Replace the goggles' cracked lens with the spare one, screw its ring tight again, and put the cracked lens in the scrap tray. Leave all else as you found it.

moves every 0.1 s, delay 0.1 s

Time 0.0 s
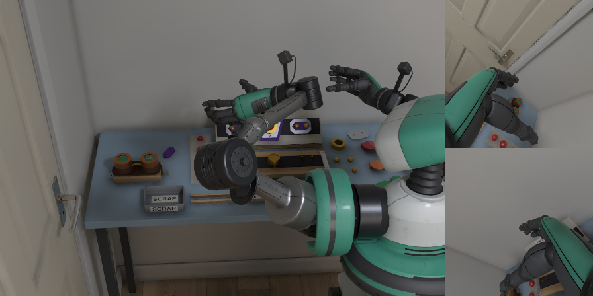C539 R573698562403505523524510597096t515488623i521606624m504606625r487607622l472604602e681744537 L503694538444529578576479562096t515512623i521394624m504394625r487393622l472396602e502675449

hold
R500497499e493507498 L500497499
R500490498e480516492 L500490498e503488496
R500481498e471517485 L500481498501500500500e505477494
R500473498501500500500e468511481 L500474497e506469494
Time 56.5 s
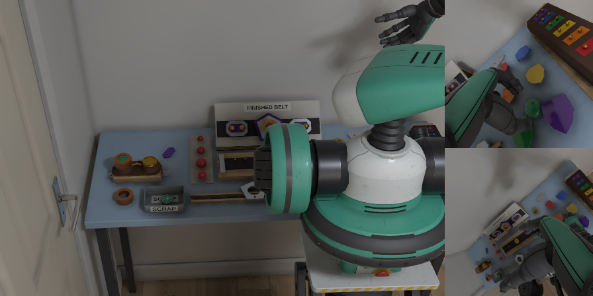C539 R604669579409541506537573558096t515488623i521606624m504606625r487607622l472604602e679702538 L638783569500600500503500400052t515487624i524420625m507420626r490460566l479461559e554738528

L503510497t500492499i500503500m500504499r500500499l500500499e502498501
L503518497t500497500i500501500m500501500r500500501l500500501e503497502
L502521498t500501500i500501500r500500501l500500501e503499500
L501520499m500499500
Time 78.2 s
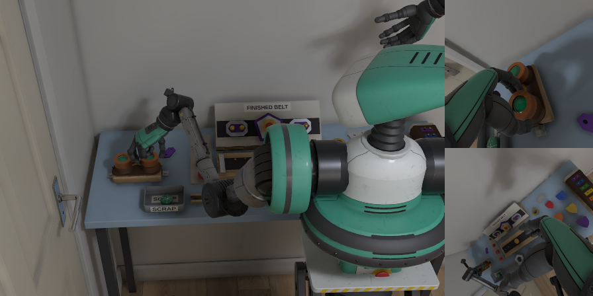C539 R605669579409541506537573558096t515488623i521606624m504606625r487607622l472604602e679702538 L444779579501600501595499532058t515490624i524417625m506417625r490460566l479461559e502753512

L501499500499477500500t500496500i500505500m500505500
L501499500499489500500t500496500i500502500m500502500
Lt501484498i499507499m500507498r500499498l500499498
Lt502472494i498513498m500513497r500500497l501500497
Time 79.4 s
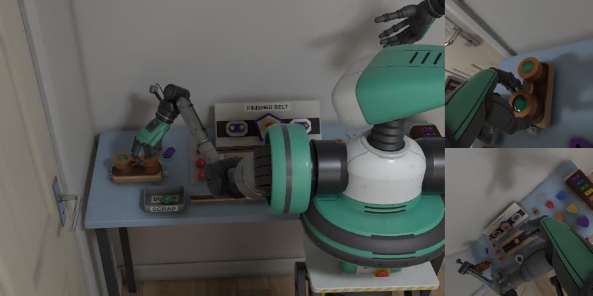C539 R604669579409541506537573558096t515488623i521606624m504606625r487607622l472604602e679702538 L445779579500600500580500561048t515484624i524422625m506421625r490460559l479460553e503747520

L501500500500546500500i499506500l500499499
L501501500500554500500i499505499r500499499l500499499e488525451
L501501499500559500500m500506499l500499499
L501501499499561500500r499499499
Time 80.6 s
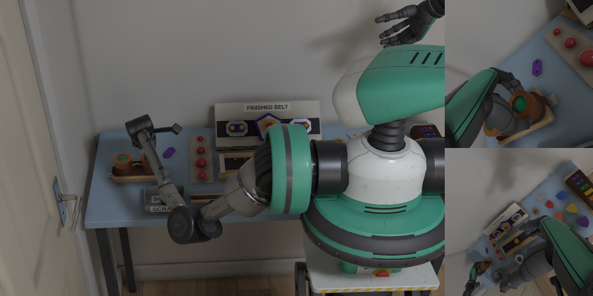C539 R605669578409541506537573558096t515488623i521606624m504606625r487607622l472604602e679702538 L446778578499600500497500400048t515485624i524423625m506422625r490457556l478458551e481751484

L498501500499542499500t500491499i500504499m500504499
L499501500500529499500t499500500i500499500m500499500
L499501500t499500500
L499501500499498499500t499501500i500498500m500498500
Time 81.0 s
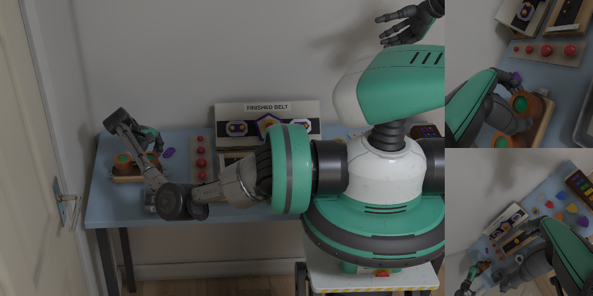C539 R605669578409541506537573558096t515488623i521606624m504606625r487607622l472604602e679702538 L445778578499600501441500419050t516487624i524423625m506422625r490457556l478458551e474741493

L499501500499482499500t499501500i500498500m500497500
L500501500500466500500t499502500i500497500m500497500e512522479
L500500500500454500500t500505500i500493500m500495500r500501504l500501503
L501499500500445500500t500504500
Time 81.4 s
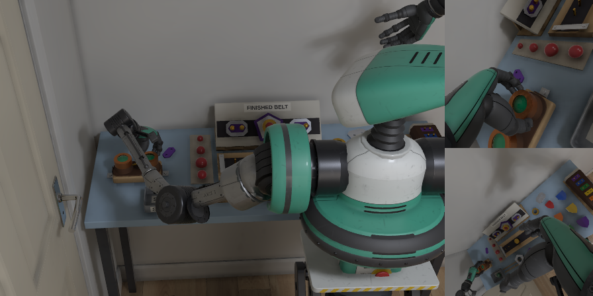C539 R604669579409541506537573558096t515488623i521606624m504606625r487607622l472604602e679702538 L445779579500600500466500406056t515489624i524419625m506418625r490457556l478458551e478747487

L500499500501441500500t500502500r500502507l501502506e523526484
L500499501501440501500
L500500502501439500500r500499503l500500503
L500499502500439500500r500500502l500500502
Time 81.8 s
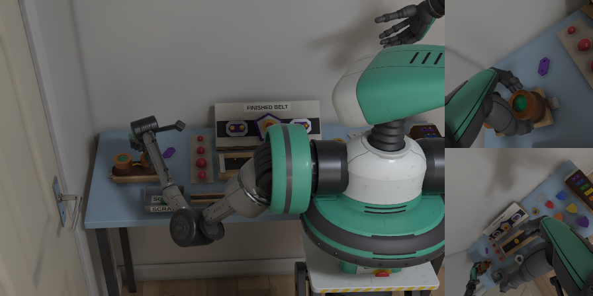C539 R605669578409541506537573558096t515488623i521606624m504606625r487607622l472604602e679702538 L445779578500600500534500406063t515492624i524414625m506415625r490459563l479461557e485755483

L500499501500439500500r500500502
L500499501500439501500r500501502
L500499501499439500500l501500501
L500499501499439500500
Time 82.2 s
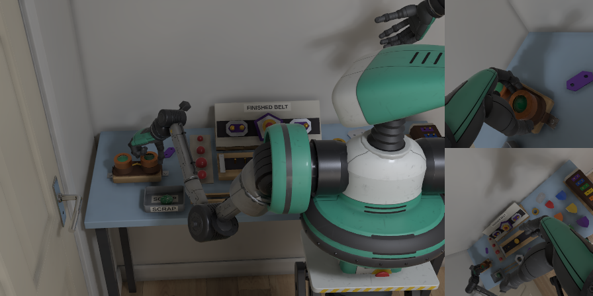C539 R605669579409541506537573558096t515488623i521606624m504606625r487607622l472604602e679702538 L445779579500600501596500472063t515492624i524414625m506415625r490459566l478461559e497758498

L500499501499442500500t500495500i500506500m500505500
L500499500499447500500
L500499500499457500500t500495500i500505500m500505500
L500499500499471500500t500496500i500505500m500505500
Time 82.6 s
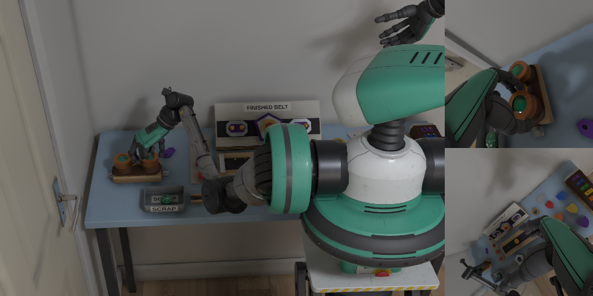C539 R605669579409541506537573558096t515488623i521606624m504606625r487607622l472604602e679702538 L444779579500600501592499540055t515489624i524419625m506419625r490459566l479461559e502752513

L500499500499487500500t500496500m500500501
L501499500499502500500t500501500i499500500
L501500500499518500500t501488499i499505500m500506499r500500499l500500499
L501500500500534500500t502476495i499511498m500513496r500500497l500500497
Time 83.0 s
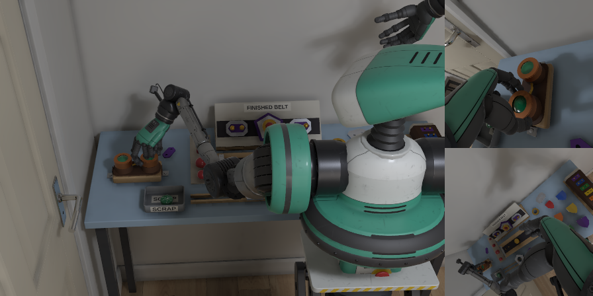C539 R604669579409541506537573558096t515488623i521606624m504606625r487607622l472604602e679702538 L444779579500600500580500560052t515487625i524421625m506419626r490459566l479461559e503747520

L501500499500546500500t502468492i499517497m500517495e490526458
L501500499500554500500t501472493i499514497m500514496r500500497l501499497
L501500499499559500500t500474494i498514498m500515497r500500497
L500500499500561500500t500478495i499512498m500513497l501499498
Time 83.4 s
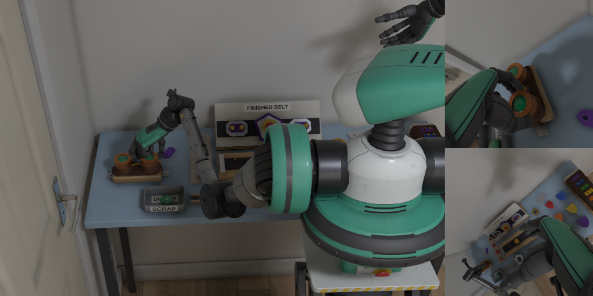C539 R605669579409541506537573558096t515488623i521606624m504606625r487607622l472604602e679702538 L445779579500600500600500508047t516484624i524423625m506421625r490460563l479460556e499756505

L500501499500561500500t499481497i499510499m500511498r500500497l500500498
L500501499500561500500t499485498i499508499m500509498l500500498
L500501499500561500500t499487498i499507499m500507498r500499497l500500498
L499501499500560499500t499489499i499506500m500506499l500499498
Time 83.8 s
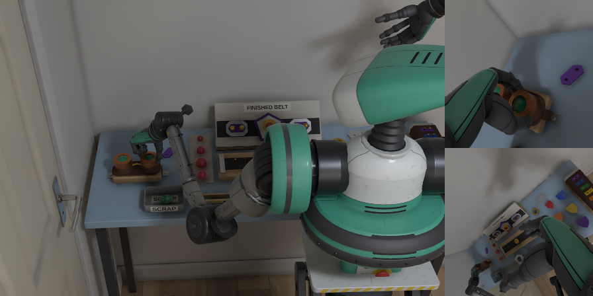C539 R605669578409541506537573558096t515488623i521606624m504606625r487607622l472604602e679702538 L445779579500600499564500424048t516485624i524423625m506421625r490460559l479460553e489757485

L499501499500560499500i499505500r500499498
L499502499500560499500t500487498i499506499r500499498l500499499
L498502499500558499500
L498501499500553499500r500499499
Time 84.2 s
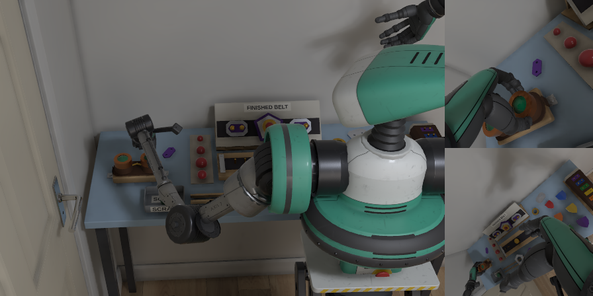C539 R605669578409541506537573558096t515488623i521606624m504606625r487607622l472604602e679702538 L446779579499600499498499400048t515486624i524424625m506422625r490458557l478459551e480750484

L498501499500543499500t499493500i500503500m500503500
L498501500500530499500t499500500i500500501m500499500r500500501
Lt499501500i500499500
L499501500500498499500t499501500i500499500m500498500
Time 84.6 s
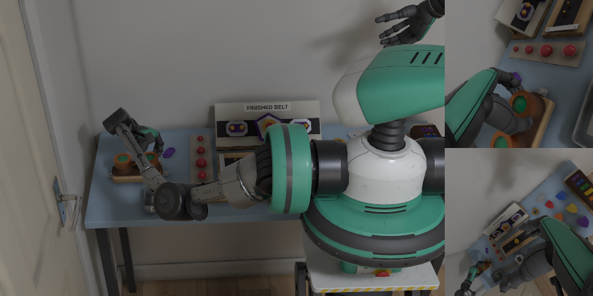C539 R605669579409541506537573558096t515488623i521606624m504606625r487607622l472604602e679702538 L445779578500600500441500419050t517487625i524423626m506421625r490458556l478458551e474740493

L499500500500481500500t499502500i500498500m500498500
L500500500500466500500t499502500i500497500m500497500e510522477
L501500500500454500500t500505500i499492500m500495500r500501502l500501503
L501500500500445500500t500503500
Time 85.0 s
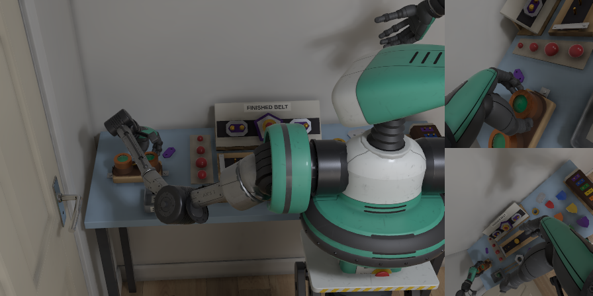C539 R604669579409541506537573558096t515488623i521606624m504606625r487607622l472604602e679702538 L445779579500600500458500409055t516489625i524420626m506419625r490458557l478458551e475744489

L500499501501441500500i500496500r500501506l501503504e523525484
L500499501501440500500l501501505
L500499501501439500500i500501500r500500503
L500499502500439500500r500500502l500500503
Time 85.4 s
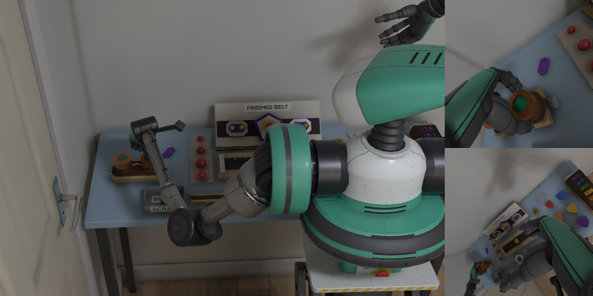C539 R605669578409541506537573558096t515488623i521606624m504606625r487607622l472604602e679702538 L445779578501600500534500406063t516492625i524414626m506415625r490459562l479461556e484754482

L500499502500439501500r500500502
L500499502500439501500
L500499501500439500500r500500502
L500499501499439500500
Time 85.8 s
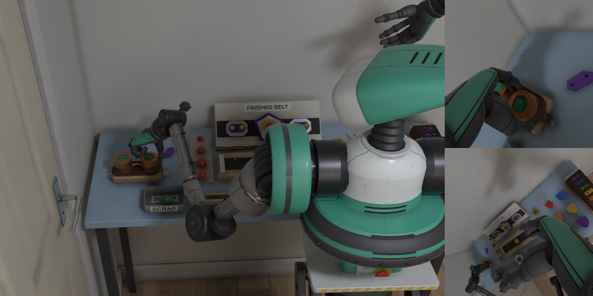C539 R605669579409541506537573558096t515488623i521606624m504606625r487607622l472604602e679702538 L445779579500600501593500462063t515492625i523414626m506415625r490459565l479461559e494758493

L500499501499442500500t499495500i500504500m500505500
L500499501499447500500i500509500
L500499500499457500500i500504500m500505500
L501499499499471500500t500496500i500505500m500505500
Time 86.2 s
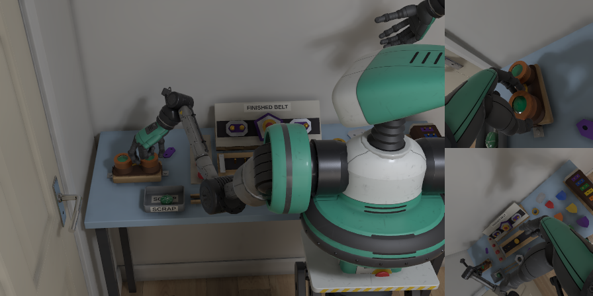C539 R605669579409541506537573558096t515488623i521606624m504606625r487607622l472604602e679702538 L444779579500600501592500540055t515489625i523419626m506418625r490459566l479461559e501752513

L501499499499484500500t500496500m500501500
Lt501500500i500501500
L500499500500498500500t502488498i499506499m500507498r500500498l500500499
Lt503475496i499512498m499513497r500500497l501500497
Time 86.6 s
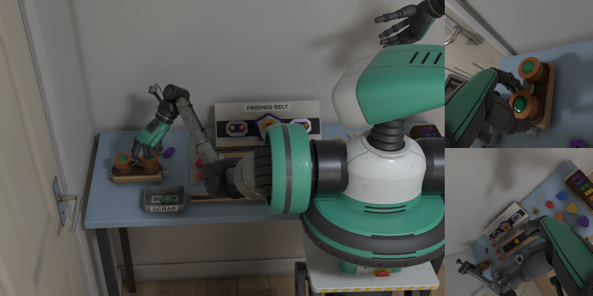C539 R604669579409541506537573558096t515488623i521606624m504606625r487607622l472604602e679702538 L444779579500600500577500564052t514487625i524421626m507420626r490459566l479461559e502746520

Lt503467492i499517497m499516496
Lt503470493i499515497m500515496r499500497l501499497
Lt503471493i498516497m500515496r499500497
Lt503475495i498514498m500514497r500500497l500500498
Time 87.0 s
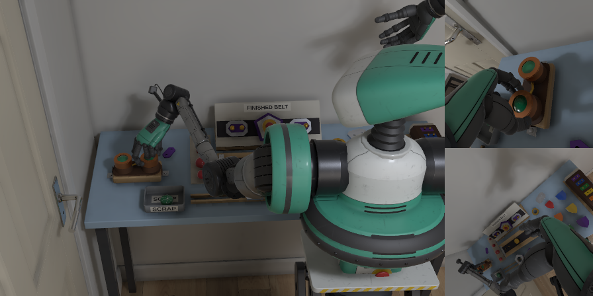C539 R605669579409541506537573558096t515488623i521606624m504606625r487607622l472604602e679702538 L445779579500600500577500564048t514485624i524422625m506421625r490460563l479461556e502746520

Lt502479496i499512498m500512497r500500497l500500498
Lt502482497i499510498m500510498l500500498
Lt502486498i499509499m500508498r500499497l500499498
Lt502488499i499507499m500507499l500499498
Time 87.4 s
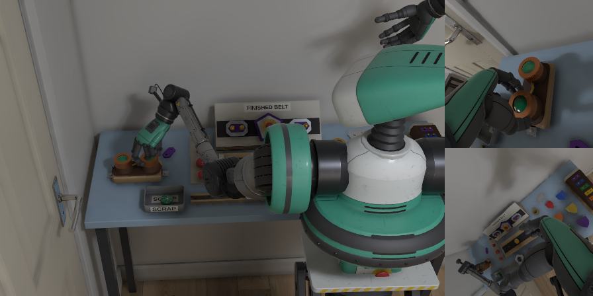C539 R605669579409541506537573558096t515488623i521606624m504606625r487607622l472604602e679702538 L444779579500600500577500564049t514485624i524423625m506422625r490460559l479460553e502746520

Lr500499498
L500499501500501500500t502486498i499508499l500499499
L500499501500506500500t502484498i499509499m500508498r500499499
L500499501500514500500m500509498
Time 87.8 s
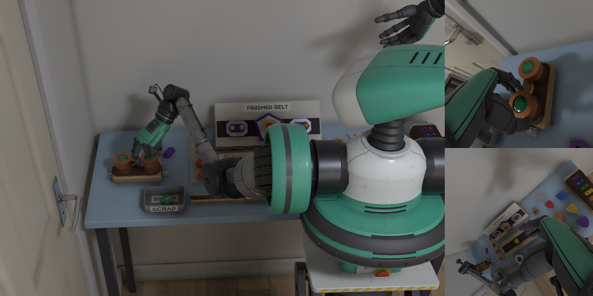C539 R604669579409541506537573558096t515488623i521606624m504606625r487607622l472604602e679702538 L444779579500600500577500564049t514486624i523422625m506421626r490458557l478459551e502746520

L500499501500527500500t502483498i499510499r499499499
L500499501500540500500e491523464
L501500500499551500500
L501500500499558500500i500509499
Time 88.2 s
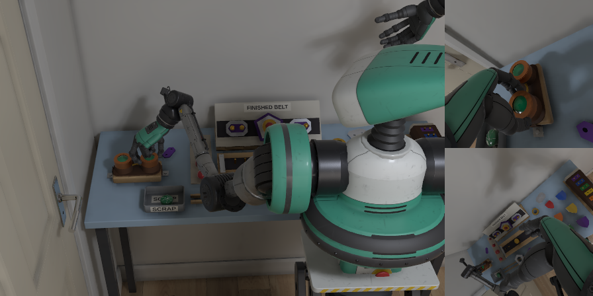C539 R605669579409541506537573558096t515488623i521606624m504606625r487607622l472604602e679702538 L444779579500600500596500527049t514486624i523423626m506422625r490458556l478458551e500752512

L501500500500560500500
L501500500500561500500t502484498i499508499
L501500500500561500500m501507499
L501501499500561500500t501485498
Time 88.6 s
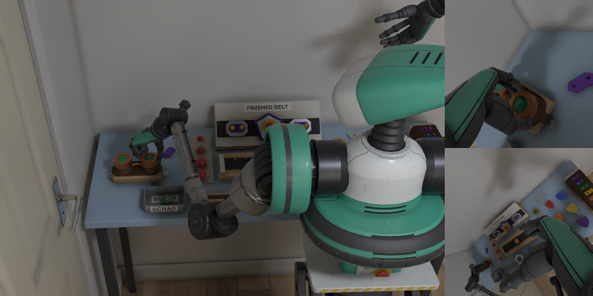C539 R605669578409541506537573558096t515488623i521606624m504606625r487607622l472604602e679702538 L445779579500600500585500447049t515486625i523423626m506422625r489458556l478458551e494758493

L501501499500560500500
L500501499499560499500
L500501499499560499500
L500502499500560499500
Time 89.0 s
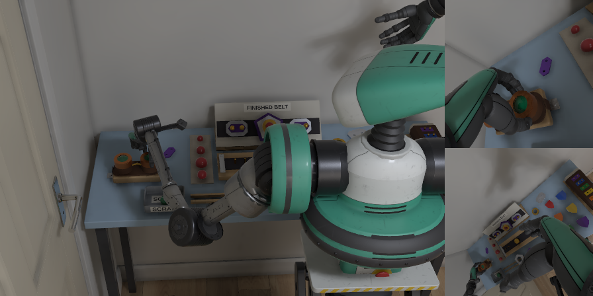C539 R605669578409541506537573558096t515488623i521606624m504606625r487607622l472604602e679702538 L445779579499600499518499402049t515487625i523423626m506422626r489458556l478458551e483753482

L500501499500556499500i500507499
L499501499499549499500t500489499i500505499m500505499
L499501499499536499500t500496500i500502500m500501500
L499501499499522499500t499500500i499499500m500499500
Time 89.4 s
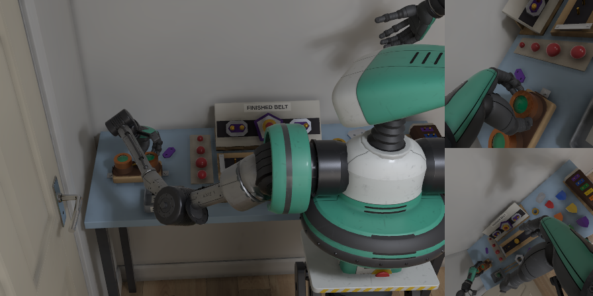C539 R605669578409541506537573558096t515488623i521606624m504606625r487607622l472604602e679702538 L445779579500600500448500414050t516487625i524423626m507422626r489458556l478458551e474742489

L500501499499505500500t499501500i499499500m500498500
L500501499500491500500t499502500i499498500m500498500
L501501499500474500500t500502500i500498500m500498500
L501500500500460500500t500505500i500493500m500494500r500501501l500501501e512524474
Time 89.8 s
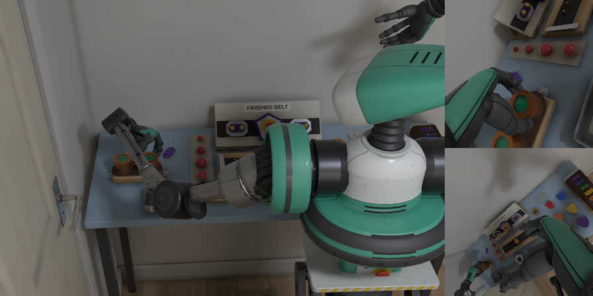C539 R605669579409541506537573558096t515488623i521606624m504606625r487607622l472604602e679702538 L445779579500600500446500416054t515489625i523420626m507420626r489458556l478458551e473740492

L501500500500449500500t500503500r501503503l500501504
L500500501501443500500r500501506l500501503
L500499501501440500500r500501505l501501505
L500499501501439500500l501501504e525521503
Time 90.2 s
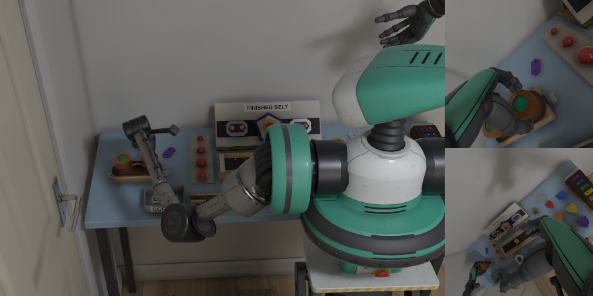C539 R605669578409541506537573558096t515488623i521606624m504606625r487607622l472604602e679702538 L445779579500600500514500401063t515492625i523414626m507415626r490460561l478460554e479749482

L500499501500439500500i501500500r500500502l501501504
L500499502500439500500r500500502
L500499502500439501500r500500502
L500499501500439501500r500500502l500500501
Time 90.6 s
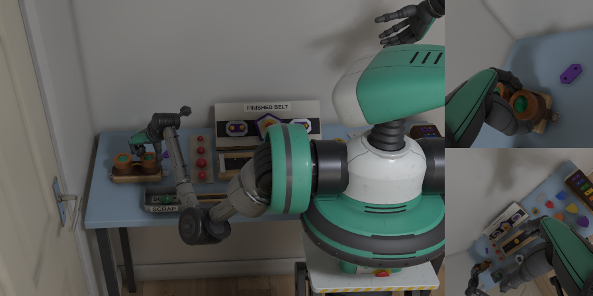C539 R605669578409541506537573558096t515488623i521606624m504606625r487607622l472604602e679702538 L445779579501600501583500444063t515492625i524414626m507414626r490460564l479461559e488757486

L500499501499439500500r500500502
L500499501499440500500t500498500i500502500m500503500
L500499500499444500500t500493500i500507500m500505500
L501499500499451500500t500491500i500509500m500505500
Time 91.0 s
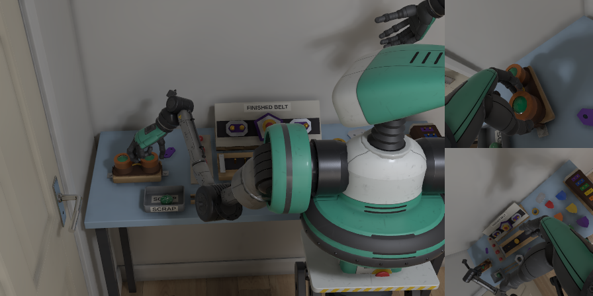C539 R605669579409541506537573558096t515488623i521606624m504606625r487607622l472604602e679702538 L444779579500600501597500523061t515491625i524415626m507416626r490460566l478461560e498755505

L501499500499464500500t500496500i500505500m500506500
L501499500499478500500t500499499i500500499m500502499
L500499499499495500500t501488498i499506499m499507498r500499498l501500498
L500499500500510500500t502475495i498512498m499512496r500500497
